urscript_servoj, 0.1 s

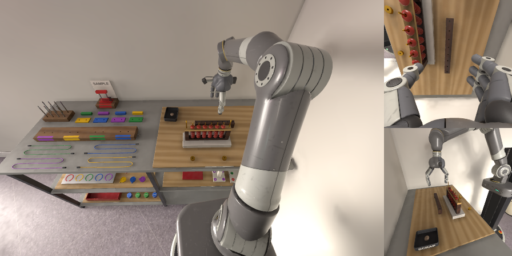R joints 27 27 23 87 -33 78 -16, 646 -104 237, 5 -1 -100, 99 -14 5, 111, tips 0 -72 176, 30 62 178, 0 62 178, -30 62 178. Torso joints 758. Base. Camera 17 145 774, 65 -10 -76, -15 -99 0
servoj([0.4672, 0.4719, 0.3961, 1.5116, -0.5756, 1.3549, -0.2821])
rq_move(69)
set_thumb([0.000, -0.072, 0.176])
set_index([0.030, 0.062, 0.178])
set_middle([0.000, 0.062, 0.178])
set_ring([-0.030, 0.062, 0.178])
set_torso([0.758])
set_base([0.000, 0.000, 0.0000])

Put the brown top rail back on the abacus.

servoj([0.4531, 0.5257, 0.3846, 1.5413, -0.5624, 1.2470, -0.2267])
rq_move(97)
set_thumb([0.000, -0.063, 0.176])
set_index([0.030, 0.051, 0.178])
set_middle([0.000, 0.051, 0.178])
set_ring([-0.030, 0.050, 0.178])
set_base([0.000, 0.000, -0.0004])
